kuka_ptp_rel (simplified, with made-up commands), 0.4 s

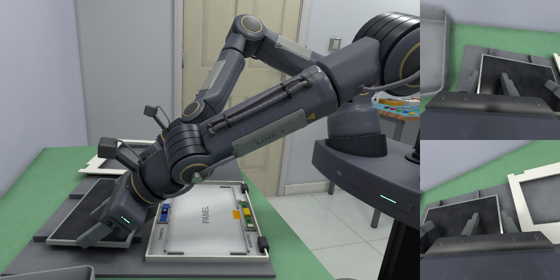R joints 15 61 25 85 53 -44 119, 703 -215 42, 74 -21 -63, -40 -90 -17, 51. L joints -15 78 -7 47 16 15 156, 778 -41 42, 63 -39 -67, -38 -91 17, 51. Torso joints 496. Camera 764 414 341, -38 -87 -31, -92 38 4

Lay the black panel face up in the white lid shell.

R: PTP_REL {A1 -0.15, A2 -0.56, A3 0.12, A4 0.22, A5 0.67, A6 -0.04, A7 -0.46}
R: GRIP(49.6)
L: PTP_REL {A1 -0.34, A2 -0.62, A3 -0.26, A4 0.55, A5 0.06, A6 0.08, A7 0.26}
L: GRIP(50.3)
